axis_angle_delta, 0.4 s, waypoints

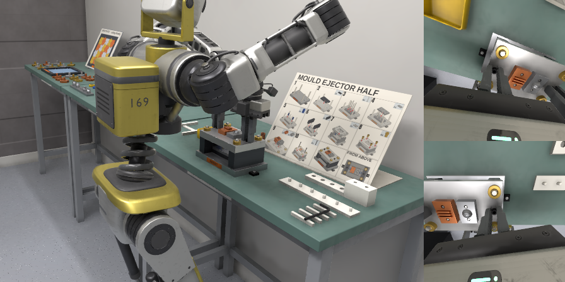R 306 -12 107, 0 0 -100, 29 -96 0, 12. L 296 141 107, 0 0 -100, 19 -98 0, 12. Base. Camera -422 -959 488, 51 80 -32, 85 -52 4

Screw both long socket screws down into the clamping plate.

right position: 0.0 0.0 0.0; rotation: 0.00 0.00 -1.00 53.7; gripper: 0.8
left position: 0.0 0.0 0.0; rotation: 0.00 0.00 -1.00 54.0; gripper: 0.8
base: 0.0 0.0 0.0
